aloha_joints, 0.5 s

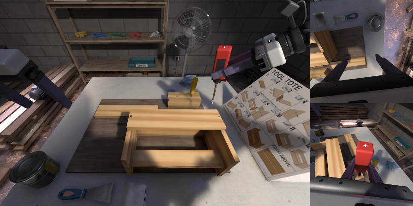R joints 106 66 -91 95 -58 61 -37, 552 -231 317, 39 63 -67, 87 -49 5, 42. L joints 138 71 -112 119 -77 93 46, 412 325 289, 26 0 -97, 1 100 0, 112. Torso joints 316. Base. Head 0 43. Camera 153 0 530, 73 0 -68, 0 -100 0
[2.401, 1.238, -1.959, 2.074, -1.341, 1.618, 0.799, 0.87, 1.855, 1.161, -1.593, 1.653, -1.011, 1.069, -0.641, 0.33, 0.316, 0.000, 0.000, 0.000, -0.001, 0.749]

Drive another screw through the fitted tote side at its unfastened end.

[2.402, 1.238, -1.958, 2.073, -1.340, 1.619, 0.799, 0.87, 1.932, 1.290, -1.513, 1.707, -0.853, 1.236, -0.710, 0.25, 0.316, 0.000, 0.000, 0.000, 0.002, 0.749]
